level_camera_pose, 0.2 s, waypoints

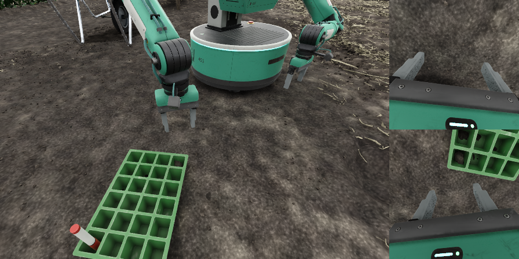R -52 353 416, 0 100 1, -97 1 -23, 70. L 476 409 795, 0 100 0, -79 0 -61, 110. Camera 533, -1 67 74, 100 2 0
R487588354500600501403501477070 L619602449500600500421500439110

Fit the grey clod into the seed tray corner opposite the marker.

done
